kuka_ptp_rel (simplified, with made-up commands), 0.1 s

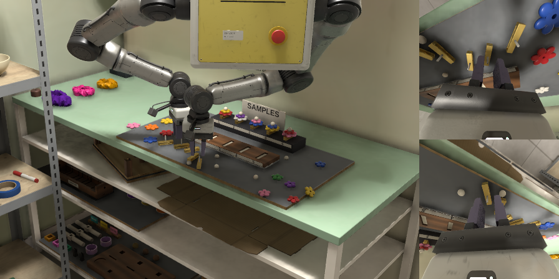R joints 43 -6 -111 97 42 -85 117, 171 137 66, 0 0 -100, 5 100 0, 22. L joints 53 47 -108 116 43 -66 14, 306 202 66, 0 0 -100, 94 33 0, 21. Torso joints 510. Base. Camera -1465 89 836, 91 1 -41, 1 -100 1

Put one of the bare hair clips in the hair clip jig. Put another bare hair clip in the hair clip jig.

R: PTP_REL {A1 -0.32, A2 0.37, A3 -0.27, A4 -0.60, A5 -0.40, A6 0.73, A7 -0.42}
L: PTP_REL {A1 -0.72, A2 -0.72, A3 0.12, A4 -0.99, A5 -0.42, A6 0.32, A7 0.57}
